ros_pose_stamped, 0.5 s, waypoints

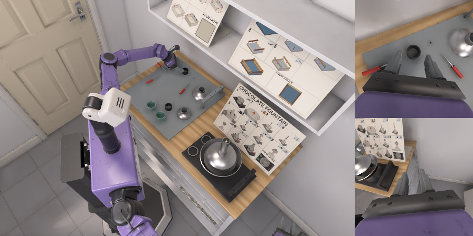R 660 -404 255, 55 64 -53, 76 -65 0, 31. L 486 662 66, 65 -6 -75, -9 -100 0, 59. Base. Camera 200 -490 1325, 12 52 -85, 98 -22 0
right_pose: {position: {x: 0.6601, y: -0.4037, z: 0.2554}, orientation: {x: -0.793, y: -0.367, z: -0.442, w: 0.202}}
right_gripper: {position: 0.0312}
left_pose: {position: {x: 0.4856, y: 0.6621, z: 0.0656}, orientation: {x: 0.936, y: -0.043, z: 0.350, w: 0.018}}
left_gripper: {position: 0.0589}
base: {forward: 0.0000, left: 0.0000, turn_left: 0.000}

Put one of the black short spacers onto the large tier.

right_pose: {position: {x: 0.6600, y: -0.4040, z: 0.2553}, orientation: {x: -0.793, y: -0.367, z: -0.442, w: 0.202}}
left_pose: {position: {x: 0.5148, y: 0.6582, z: 0.0301}, orientation: {x: 0.936, y: -0.043, z: 0.350, w: 0.016}}
base: {forward: 0.0002, left: 0.0000, turn_left: 0.000}
